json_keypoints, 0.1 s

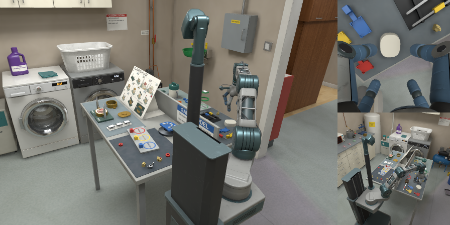R 522 466 1027, 11 10 -99, 96 25 13, 86, tips 0 -53 157, 52 0 157, 0 52 157, -52 0 157. Base. Camera -621 -516 1667, 49 75 -44, 84 -53 3
{"arm": {"points": [508.6, 453.6, 1145.6, 471.0, 452.5, 1020.0, 572.3, 479.2, 1033.9], "thumb": [0.0, -52.6, 157.2], "index": [52.0, 0.0, 157.3], "middle": [0.0, 52.2, 157.4], "ring": [-52.4, 0.0, 157.4]}, "base": [0.0, 0.0, 0.000]}

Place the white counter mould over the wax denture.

{"arm": {"points": [522.9, 470.2, 1094.0, 473.0, 459.3, 973.1, 576.2, 484.1, 974.9], "thumb": [0.0, -52.8, 157.2], "index": [52.2, 0.0, 157.3], "middle": [0.0, 52.5, 157.4], "ring": [-52.7, 0.0, 157.4]}}
